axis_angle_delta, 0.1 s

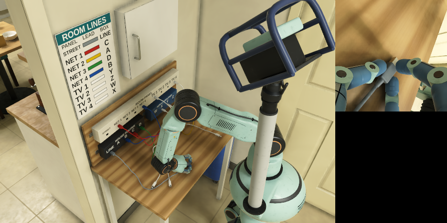R 316 73 19, -11 -76 -64, -92 -16 35, 15, tips 0 -16 147, 13 8 147, -13 9 147. Base. Camera -186 913 1200, 46 -61 -64, -80 -60 -1

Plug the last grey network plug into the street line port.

position: 0.0 0.0 0.0; gripper: 1.3; thumb: 0.0 -0.2 0.0; index: -0.5 -0.3 0.0; middle: -0.1 -0.1 -0.1
base: 0.0 0.0 0.0
